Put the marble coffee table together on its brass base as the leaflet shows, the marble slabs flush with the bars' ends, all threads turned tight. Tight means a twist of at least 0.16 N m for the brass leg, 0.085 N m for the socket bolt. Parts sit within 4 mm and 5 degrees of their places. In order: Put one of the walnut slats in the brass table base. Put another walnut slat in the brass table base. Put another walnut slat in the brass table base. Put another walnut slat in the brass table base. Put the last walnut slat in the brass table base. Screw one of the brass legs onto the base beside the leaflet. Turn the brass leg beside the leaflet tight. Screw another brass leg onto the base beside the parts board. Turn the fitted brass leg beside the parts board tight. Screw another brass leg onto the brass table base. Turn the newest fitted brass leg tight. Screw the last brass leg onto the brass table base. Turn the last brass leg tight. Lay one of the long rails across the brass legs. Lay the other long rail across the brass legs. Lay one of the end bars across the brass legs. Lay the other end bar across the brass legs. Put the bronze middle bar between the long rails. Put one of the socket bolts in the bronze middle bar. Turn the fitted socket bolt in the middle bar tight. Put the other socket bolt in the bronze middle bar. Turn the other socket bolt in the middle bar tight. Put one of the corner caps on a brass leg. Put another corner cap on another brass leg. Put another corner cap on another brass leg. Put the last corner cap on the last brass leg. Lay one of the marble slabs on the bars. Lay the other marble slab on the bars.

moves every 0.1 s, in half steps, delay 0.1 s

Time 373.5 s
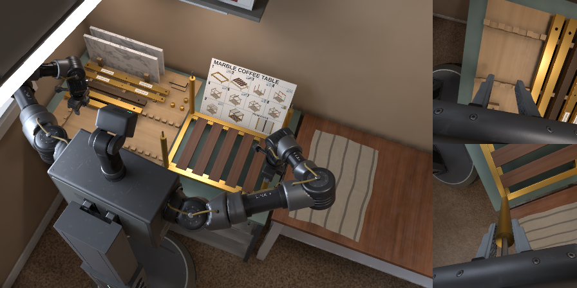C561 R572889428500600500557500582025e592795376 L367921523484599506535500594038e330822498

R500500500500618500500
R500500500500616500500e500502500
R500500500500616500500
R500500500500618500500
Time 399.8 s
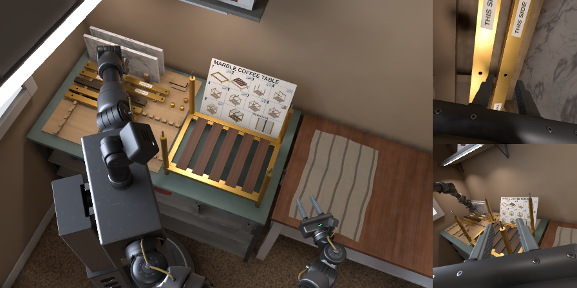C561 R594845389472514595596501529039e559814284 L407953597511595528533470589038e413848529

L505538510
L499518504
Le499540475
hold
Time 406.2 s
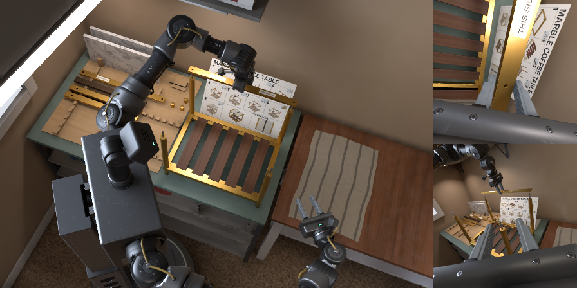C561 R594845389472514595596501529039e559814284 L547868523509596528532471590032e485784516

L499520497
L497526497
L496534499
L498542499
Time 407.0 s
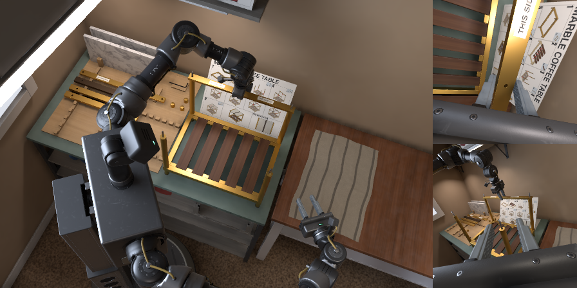C561 R594845389472514595596501529039e559814284 L547880523508596528533471590032e487790517

hold
hold
L498502499497500501511
hold
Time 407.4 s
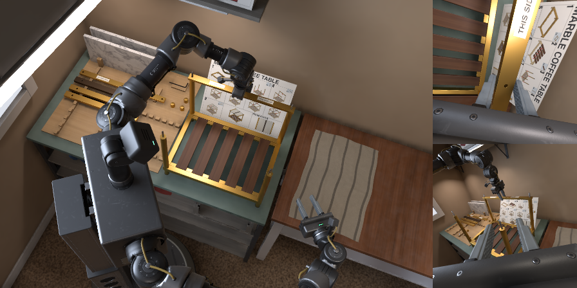C561 R594845389472514595596501529039e559814284 L547880523509596528533471590032e487790517

L498502499500500500500
hold
L500496500
L499474497
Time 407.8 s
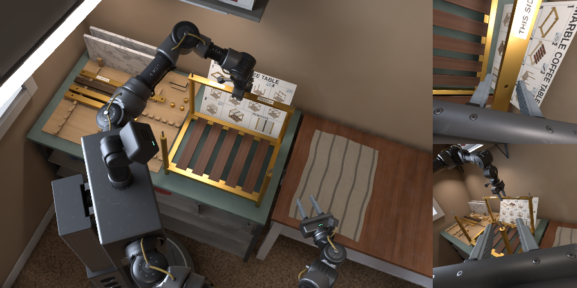C561 R594845389472514595596501529039e559814284 L547880523508596528533471590043e487791517

L497446495500500500495e492464493
L497418501501500498500e481450494
L495404515502502494500e468448501
L488420551507504485500e440466525
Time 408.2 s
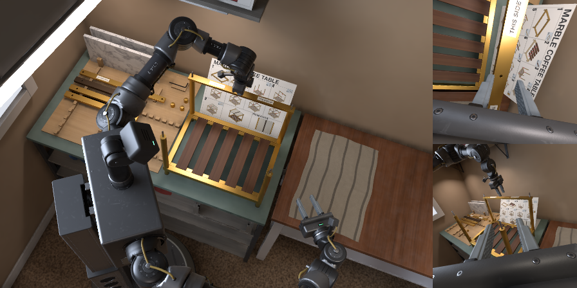C561 R594845389471514595596501529039e559814284 L547866524510595528533470590038e483782516

L475452587511506478500e414490547
L457486604515504479500e406510555
L441508601517502484500e409520549
L432526586515500492500
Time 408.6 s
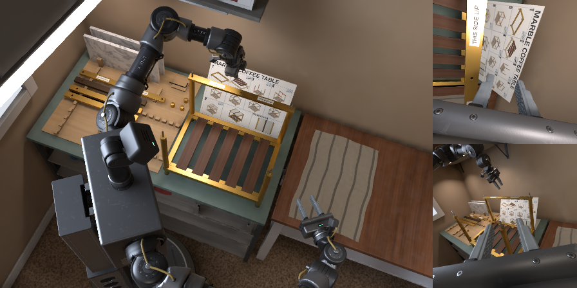C561 R594844389471514595596501529039e559814284 L539860542524590536531458585038e465782526

L426540571513496500500
L422548562507496504500
L420552561500496508500e439552529
L417554566494496513500
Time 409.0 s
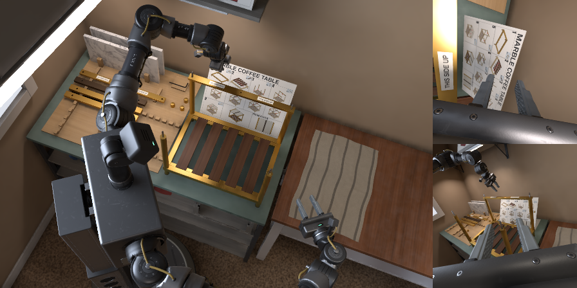C561 R594845389472514595596501529039e559814284 L524870556521589541530454584038e451791533

L418550569490496514500
L419550567487496515500
L417550564485496516500e467538511
L416552556484496518500
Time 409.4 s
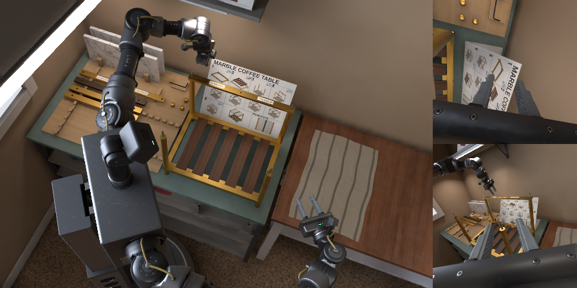C561 R594845389472514595596501529039e559814284 L507880570511594534532465588038e443799536

L412558548484496518500
L412562535486498517500
L406566527486498517500
L403566516488498517500
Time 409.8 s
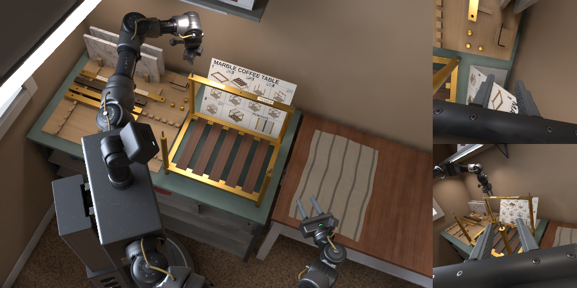C561 R594845389472514595596501529039e559814284 L489893578498597523534479592038e439805537

L403564510490496518500
Re500500500 L403564501490498518500e472540504
L404562500491498516500
L399564500491498516500
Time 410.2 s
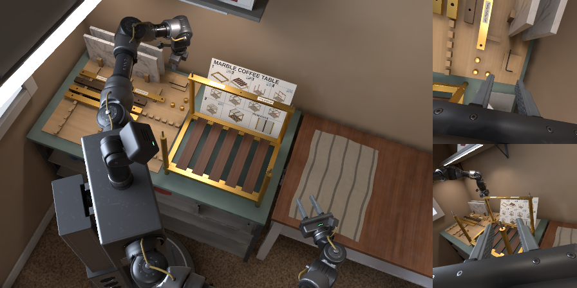C561 R594845389472514595596501529039e559814284 L472904579487598517534488593038e435810538

L401562501491498514500
L398560500491498514500
L399558500492498512500
L400556505495500511500e475530499
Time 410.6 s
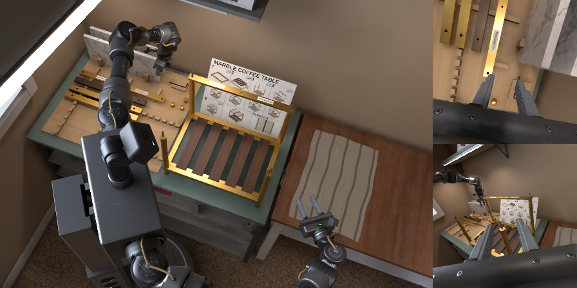C561 R594845389472514595596501529039e559814284 L449918579476597510533498594038e429817538

L396554510495500509500
L397550514498500508500
L397548514498500506500
L399546517
